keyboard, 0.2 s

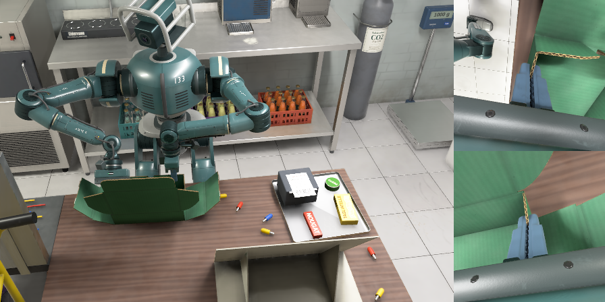R -392 1064 984, 4 69 -72, -100 0 -6, 2. L -197 1070 1128, 0 100 0, 7 0 -100, 2. Base. Camera 1132, 0 64 77, 100 0 0

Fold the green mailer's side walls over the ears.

R> a1 f7 w3 k10 x2 L> s6 x2
